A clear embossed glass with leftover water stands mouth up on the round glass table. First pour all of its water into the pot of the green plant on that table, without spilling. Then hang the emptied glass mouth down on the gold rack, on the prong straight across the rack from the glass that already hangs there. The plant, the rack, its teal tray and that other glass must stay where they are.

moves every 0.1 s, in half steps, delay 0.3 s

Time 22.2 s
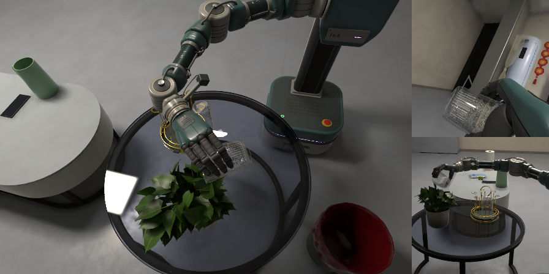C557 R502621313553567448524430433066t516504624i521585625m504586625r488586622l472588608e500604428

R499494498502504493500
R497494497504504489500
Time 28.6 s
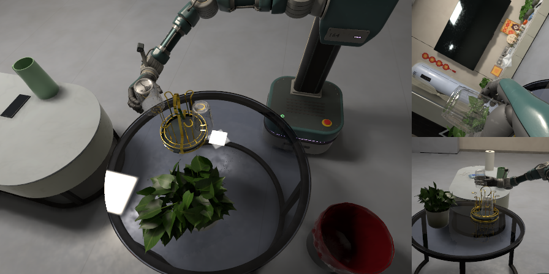C557 R443641383559481422420503440066t516504624i521585625m504586626r487586622l473589608e492614480

R501536507501500502500
R501552510503500503500
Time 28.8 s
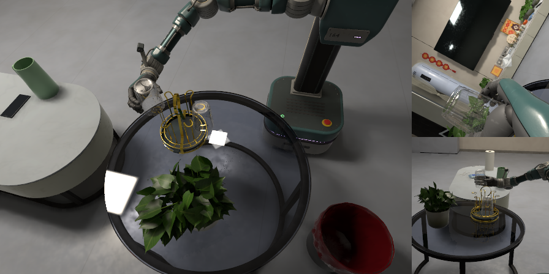C557 R443641383559480422420503440066t516504624i521585625m504586626r487586622l473589608e492614480

R502558511503500503500
R502564511r501494499l499500500
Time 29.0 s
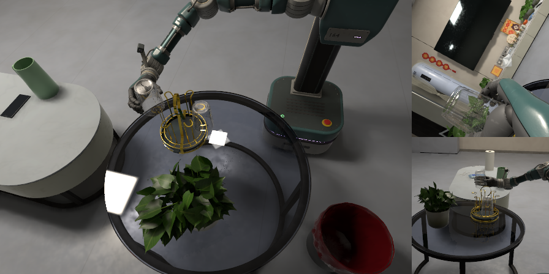C557 R443643383559481422420503439066t516504624i521585625m504586626r487586622l473589608e492615478

R501566510e502536453
R501568510e505542448
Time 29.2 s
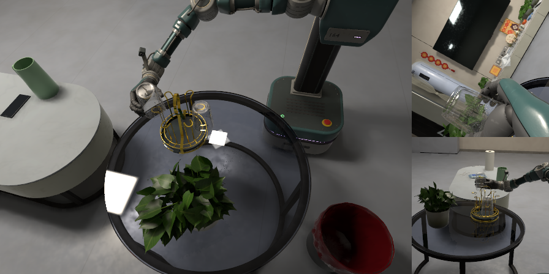C557 R443649384559482421420503439066t516504624i521585625m504586626r487586622l473589608e492617476

R502562509500500500500
R504554510
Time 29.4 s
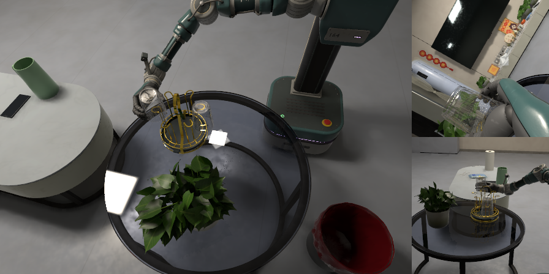C557 R443657386559483421420503440066t516504624i521585625m504586626r487586622l473589608e492621471

R502542509
R501522504
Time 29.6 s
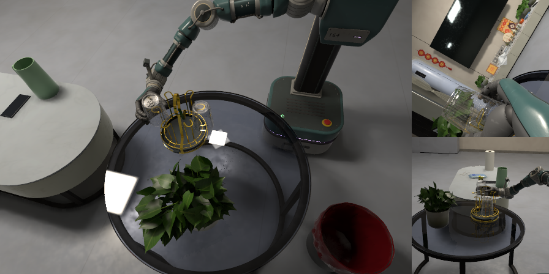C557 R443664387559483421420503440066t516504624i521585625m504586626r487586622l472589608e492625467

hold
hold
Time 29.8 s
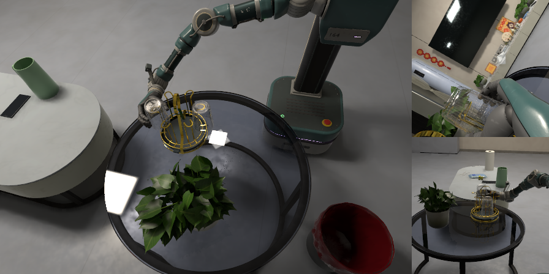C557 R443670388559483421420503439066t516504624i521585625m504586626r487586622l472589608e493630464

hold
hold
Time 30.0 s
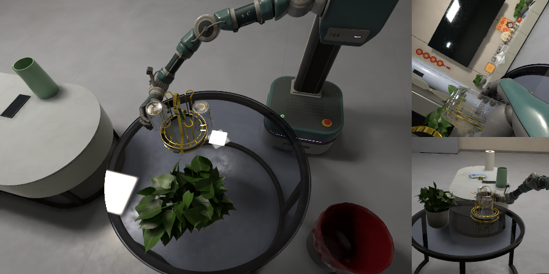C557 R443672388559483421420503439066t516504624i521585625m504586626r487586622l472589608e493631463

R504500502
R503506503
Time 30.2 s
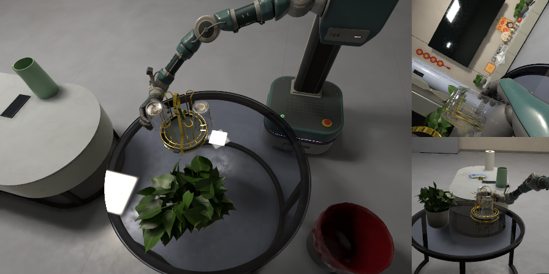C557 R443672388559483421420503439066t516504624i521585625m504586626r487586622l472589608e493631463

R503508503
R504508502
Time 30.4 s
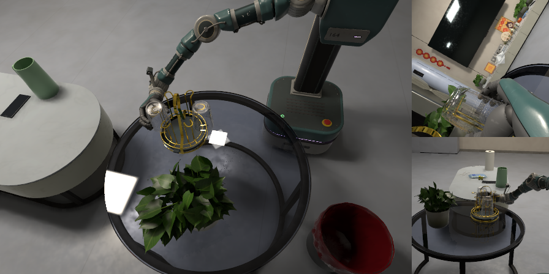C557 R443672388559483421420503439066t516504624i521585625m504586626r487586622l472589608e493631463

R504506502
R504508502
